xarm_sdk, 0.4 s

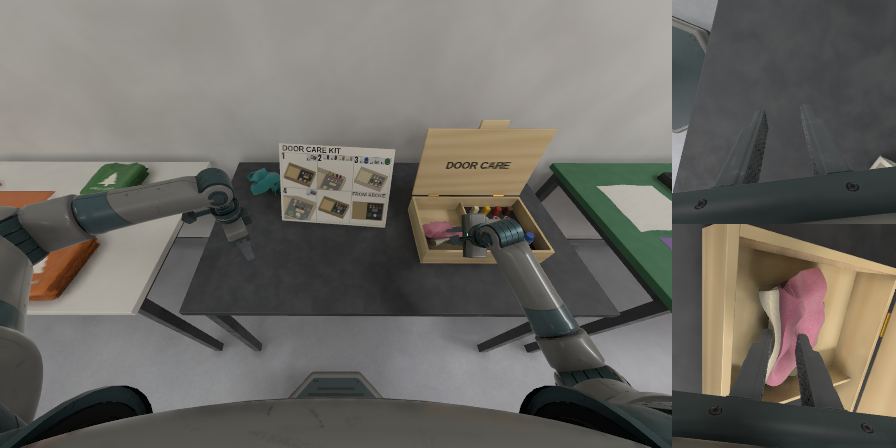R 616 -408 75, 56 0 -83, 83 0 56, 27. L 521 273 137, -1 0 -100, 87 50 -1, 39. Base. Head 0 52. Camera 130 0 770, 61 0 -79, 0 -100 0
right.set_servo_cartesian([616.2, -408.0, 74.5, 145.8, 0.0, 90.0])
right.set_gripper_position(182)
left.set_servo_cartesian([521.1, 273.2, 137.0, -179.5, -0.5, 119.7])
left.set_gripper_position(257)
base.move(0.0, 0.0, 0.0)
head.move(0.0, 51.9)

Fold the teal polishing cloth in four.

right.set_servo_cartesian([597.6, -408.3, 99.9, 145.9, 0.0, 90.0])
right.set_gripper_position(202)
left.set_servo_cartesian([521.4, 273.2, 136.9, -179.5, -0.5, 119.7])
